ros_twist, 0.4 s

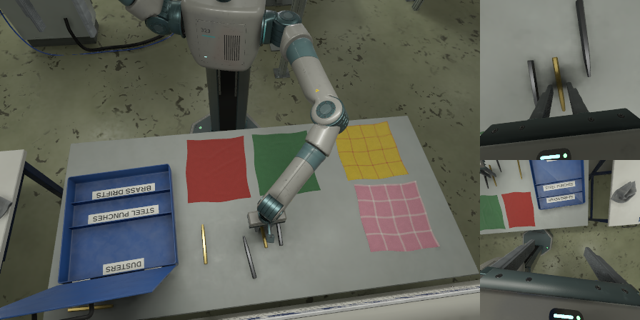R 432 -368 1490, 0 0 -100, 0 -100 0, 128. L 746 241 902, 0 0 -100, 28 -96 0, 36. Base. Camera 1045 143 2045, -45 -2 -89, -11 99 4

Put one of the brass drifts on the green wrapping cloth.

right_twist: {linear: {x: 0.000, y: 0.000, z: 0.000}, angular: {x: 0.00, y: 0.00, z: 0.00}}
right_gripper: {position: 0.128}
left_twist: {linear: {x: 0.000, y: -0.001, z: -0.005}, angular: {x: 0.00, y: 0.00, z: 0.00}}
left_gripper: {position: 0.036}
cmd_vel: {linear: {x: 0.000, y: 0.000}, angular: {z: 0.000}}
